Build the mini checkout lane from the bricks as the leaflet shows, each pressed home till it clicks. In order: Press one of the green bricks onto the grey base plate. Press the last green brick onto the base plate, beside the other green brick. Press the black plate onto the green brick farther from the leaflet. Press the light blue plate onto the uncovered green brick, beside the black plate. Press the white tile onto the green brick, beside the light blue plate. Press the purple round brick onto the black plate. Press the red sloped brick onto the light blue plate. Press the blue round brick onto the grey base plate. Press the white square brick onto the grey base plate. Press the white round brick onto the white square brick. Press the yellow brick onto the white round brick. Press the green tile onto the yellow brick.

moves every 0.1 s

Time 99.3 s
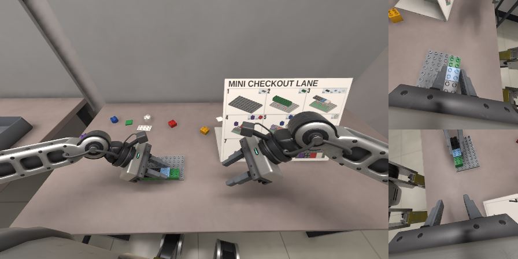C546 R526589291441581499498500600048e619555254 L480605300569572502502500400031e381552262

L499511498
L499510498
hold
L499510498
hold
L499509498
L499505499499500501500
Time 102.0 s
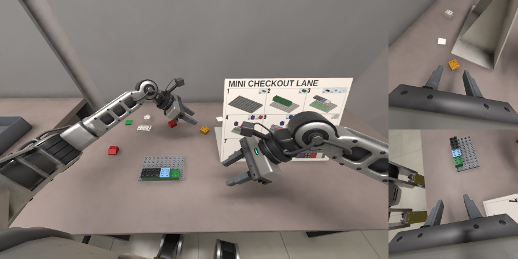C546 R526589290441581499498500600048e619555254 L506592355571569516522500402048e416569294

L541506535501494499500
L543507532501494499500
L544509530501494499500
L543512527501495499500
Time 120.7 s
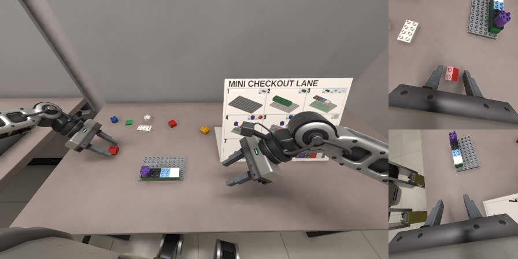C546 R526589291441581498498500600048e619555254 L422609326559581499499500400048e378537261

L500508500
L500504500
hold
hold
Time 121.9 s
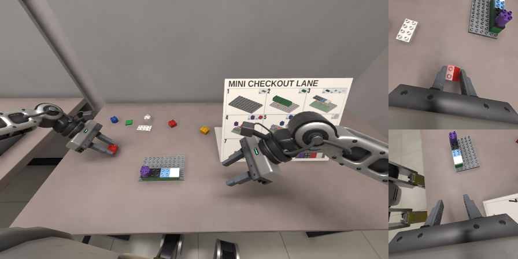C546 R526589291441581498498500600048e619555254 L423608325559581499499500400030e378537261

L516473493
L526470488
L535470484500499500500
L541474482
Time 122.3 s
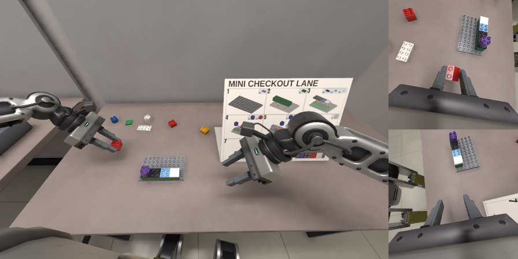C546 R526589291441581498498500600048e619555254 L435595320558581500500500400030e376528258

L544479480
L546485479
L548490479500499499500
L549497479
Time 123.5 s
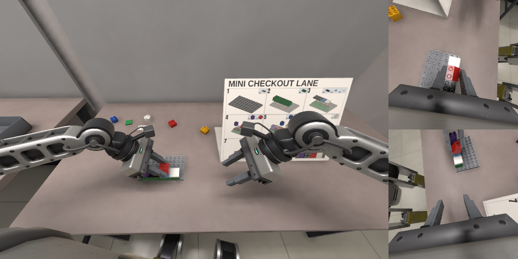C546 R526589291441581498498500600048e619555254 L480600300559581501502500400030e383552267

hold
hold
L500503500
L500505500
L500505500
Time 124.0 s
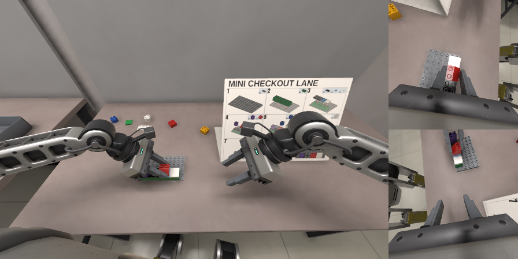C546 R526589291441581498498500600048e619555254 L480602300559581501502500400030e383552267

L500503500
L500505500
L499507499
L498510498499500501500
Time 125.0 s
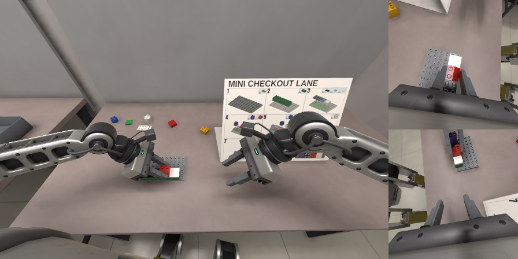C546 R526589291441581499498500600048e619555254 L480603300559581501502500400030e383553267

L500500500
hold
hold
L500499500
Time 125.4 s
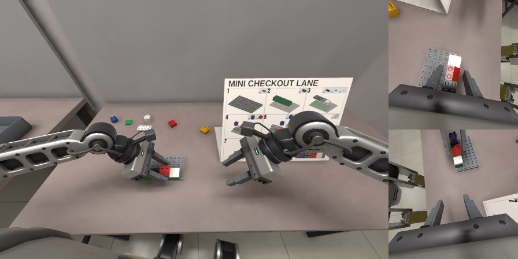C546 R526589291441581498498500600048e619555254 L480603299559581501502500400047e383553266

L500493500
L499484501
L496475504500499500500
L491470509500498500500
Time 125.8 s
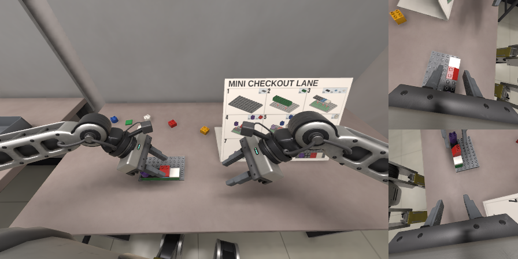C546 R526589291441581498498500600048e619555254 L479595301559581502503500400047e382550267

L480475519500495499500
L470484529500492498500
L464491536501490498500
L462494538501489498500
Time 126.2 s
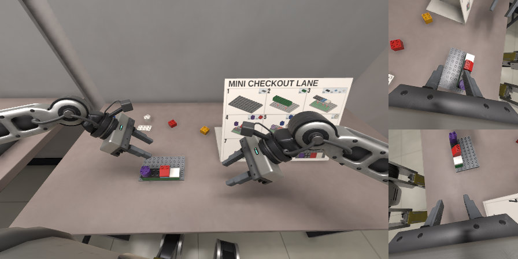C546 R526589291441581498498500600048e619555254 L465588314560579510516501401047e378538262

L461497538501489498500
L460499539501489498500
L460500539501489498500
L460501538501489498500
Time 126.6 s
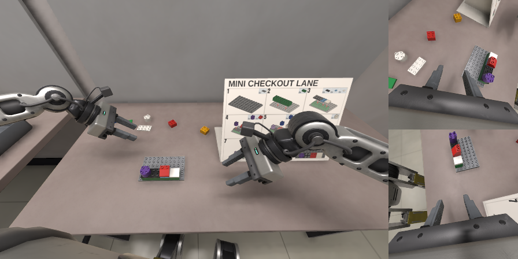C546 R526589291441581498498500600048e619555254 L447588331560577521532501405047e377532259

L460503538501489499500
L461504538501489499500
L461505538501489498500
L460506538501489498500
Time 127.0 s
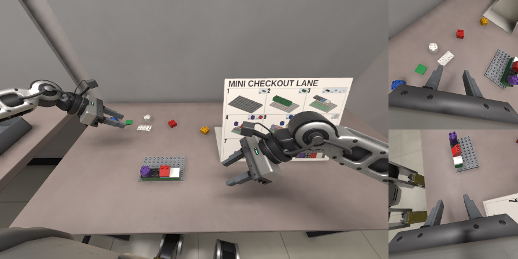C546 R526589291441581499498500600048e619555254 L430589348558575532547501412047e378536262

L460508538501489499500
L461509538501489499500
L461510538501489498500
L461512537501490498500
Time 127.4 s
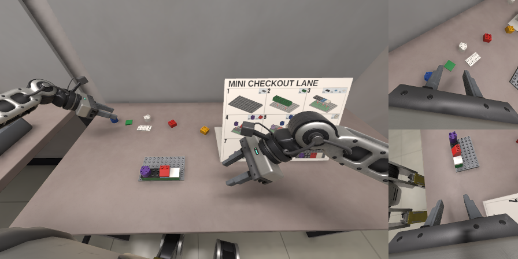C546 R526589291441581499498500600048e619555254 L410594367554572543562500422047e384549272

L467516531501491499500
L475520524501493500500
L486518514501496500500
L495513506500498501500
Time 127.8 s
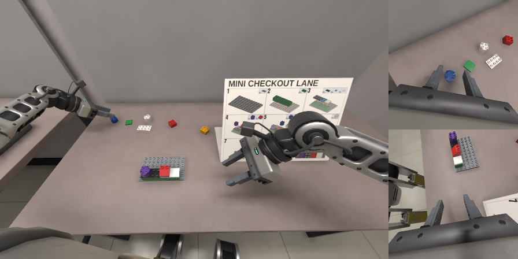C546 R526589291441581498498500600048e619555254 L403601373552572547567499426047e389554277

L498507502500499501500
hold
hold
hold
L500503500
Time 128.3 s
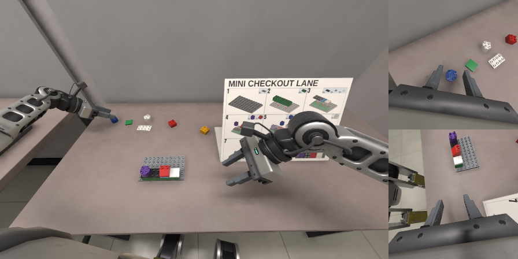C546 R526589291441581498498500600048e619555254 L403602374551572547568500426047e390554278

L501508500500499500500
L501513501
L501516501
L500513500
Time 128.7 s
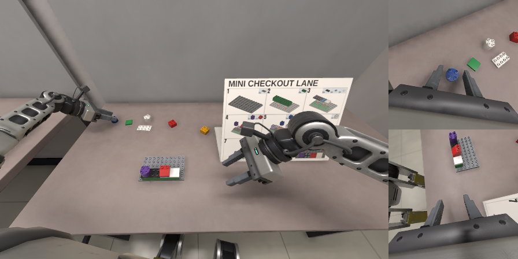C546 R526589291441581498498500600048e619555254 L403607374551572547568500427047e391556279

L500508500
L500504500
hold
hold
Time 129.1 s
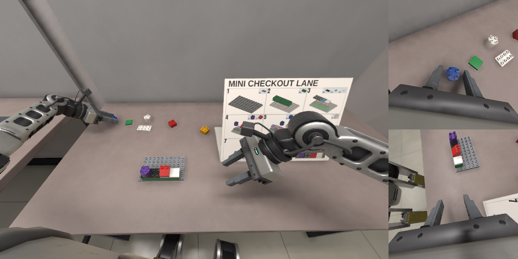C546 R526589291441581498498500600048e619555254 L403610374551572547568500427047e392557279

L500500500500500500460
L500500500500500500460
L500500500500500500460
L500500500500500500490
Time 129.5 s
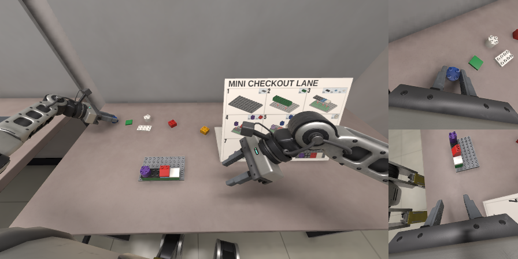C546 R526589291441581498498500600048e619555254 L403610374551572547568500427030e392557279

L500498500500500500490
L501493499500500500490
L503487497500501500500
L512481490500504500500
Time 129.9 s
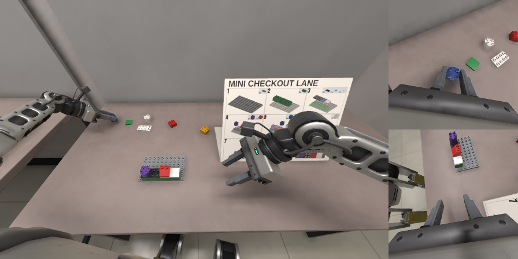C546 R526589291441581498498500600048e619555254 L404606373551572547567500426030e390556278

L523477481500507500500
L534480472500510500500
L540486467500512499500
L542491464500513499500
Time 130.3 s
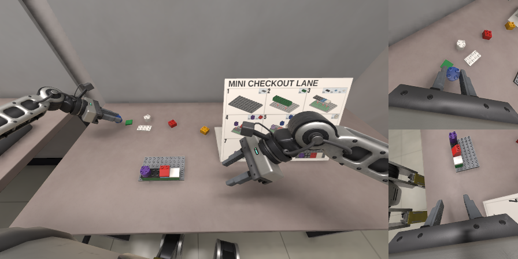C546 R526589291441581498498500600048e619555254 L420598360558572539555500417030e383550269

L543492464500514500500
L543494464500514500500
L543496464499513499500
L543498464499513499500
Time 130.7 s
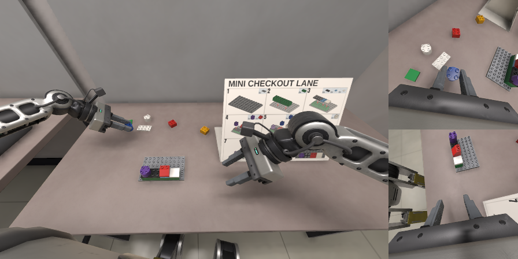C546 R526589291441581498498500600048e619555254 L439596344564572526537500407030e379543263

L543499464500514500500
L542502463500514500500
L541503464500513499500
L541505464500513499500
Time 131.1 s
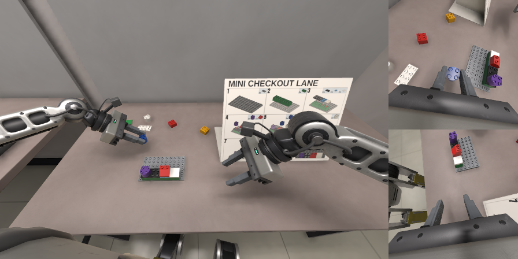C546 R526589291441581498498500600048e619555254 L457597328568572512517500402030e379543263

L540508465500513500500
L535513470500511500500
L527516477500508500500e507516507
L515516487500505500500e505511505
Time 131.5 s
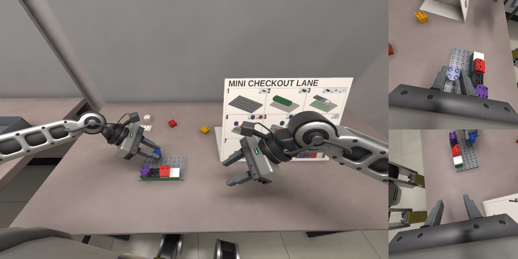C546 R526589291441581498498500600048e619555254 L471603316569572502502500400030e382551265

L505512495
L501507499
hold
hold
hold
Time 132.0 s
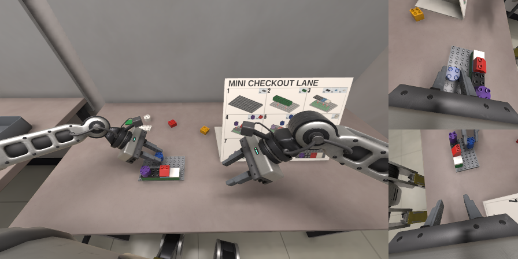C546 R526589291441581498498500600048e619555254 L472605315569572501502500400030e382552266

L500503500
L500506501
L500506501
L500504500
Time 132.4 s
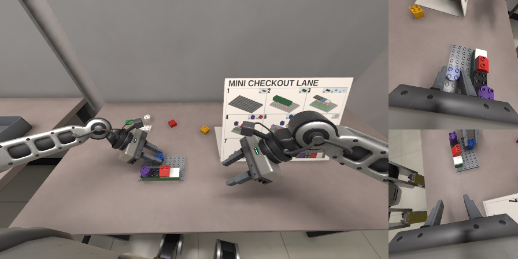C546 R526589291441581498498500600048e619555254 L472607315569572501502500400030e383553266

L500505499499500500500
L500508498499500501500
L499511498
L499511497499500502500
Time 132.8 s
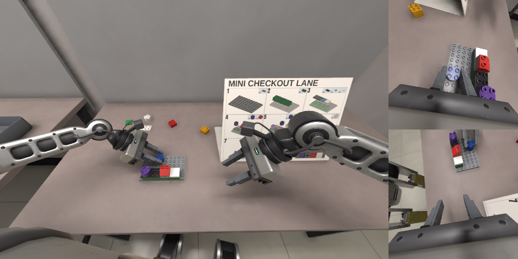C546 R526589291441581499498500600048e619555254 L472608316570572501502500400030e383553266

L499512497
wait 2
L499511497
L499510497
L499506498499501501500
L500501499500501500518
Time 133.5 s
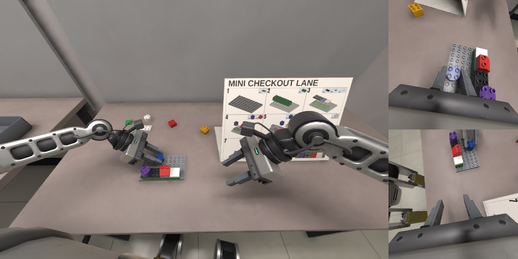C546 R526589291441581499498500600048e619555254 L472608316570572501502500400030e383553266

L500500500
hold
hold
L500499500
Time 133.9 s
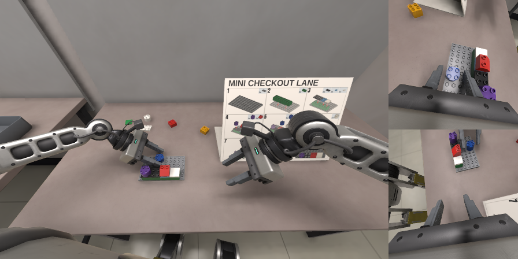C546 R526589291441581498498500600048e619555254 L472608315570572501501500400048e383553266

L500495500
L500489501
L502481503
L506473507
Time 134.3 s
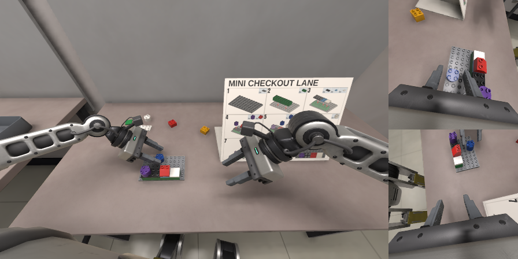C546 R526589291441581498498500600048e619555254 L472603316570572501501500400048e383552266

L513469515500499499500
L520469523500499498500
L526472530500499497500
L531475535500499497500
